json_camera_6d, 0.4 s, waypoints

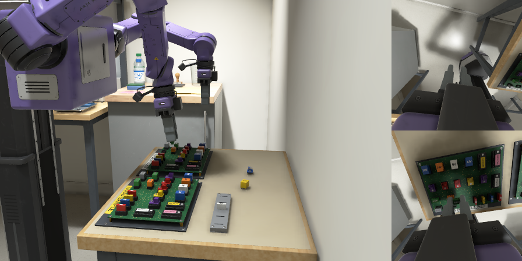R -72 18 1086, 16 97 20, -13 22 -97, 18. L 37 -113 1385, 1 97 25, -14 25 -96, 19. Base. Camera 357, -1 -97 -24
{"right": {"position": [-0.072, 0.018, 1.086], "rotation": [0.978, -0.129, -0.165, -0.135, 0.218, -0.967], "gripper": 0.018}, "left": {"position": [0.037, -0.113, 1.385], "rotation": [0.989, 0.023, -0.143, -0.145, 0.245, -0.959], "gripper": 0.019}, "base": [0.000, 0.000, 0.000]}

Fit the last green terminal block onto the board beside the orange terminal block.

{"right": {"position": [-0.101, 0.035, 1.114], "rotation": [0.977, -0.123, -0.176, -0.145, 0.227, -0.963], "gripper": 0.000}, "left": {"position": [0.038, -0.112, 1.384], "rotation": [0.989, 0.023, -0.144, -0.145, 0.246, -0.959], "gripper": 0.019}, "base": [0.000, 0.000, 0.000]}
